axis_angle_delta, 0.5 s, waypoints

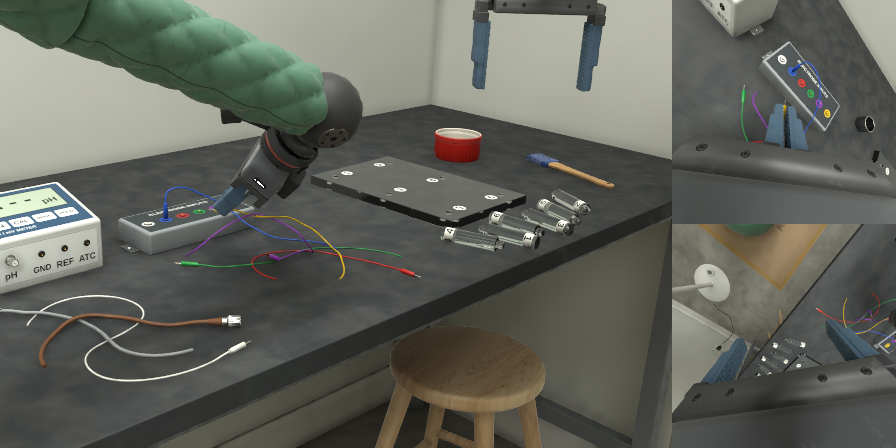R 630 122 271, 0 0 -100, 0 100 0, 110. L 761 469 76, 44 57 -70, 90 -32 30, 5. Camera -342 426 444, 94 -9 -34, -8 -100 4

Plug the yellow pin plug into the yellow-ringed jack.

right position: 0.0 0.0 0.0; rotation: 0.80 -0.58 0.14 0.1
left position: 3.1 -0.4 2.6; rotation: -0.62 -0.57 0.54 32.9; gripper: 0.0
